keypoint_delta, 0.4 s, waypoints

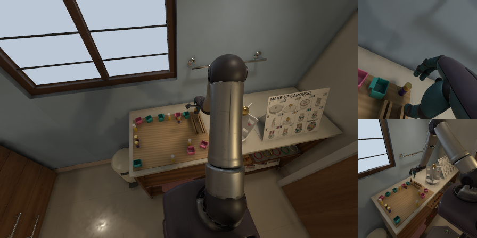R 118 717 655, -9 97 23, -3 -23 97, 57, tips 15 11 124, 24 83 125, 6 83 125, -10 40 66, -21 39 60. Base. Head -11 52. Camera 852, 0 79 61, 100 0 0

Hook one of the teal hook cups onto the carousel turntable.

R462559529480496500460497488t500500500i500500500m500500500r500500500l500500500 B500500500 E501500
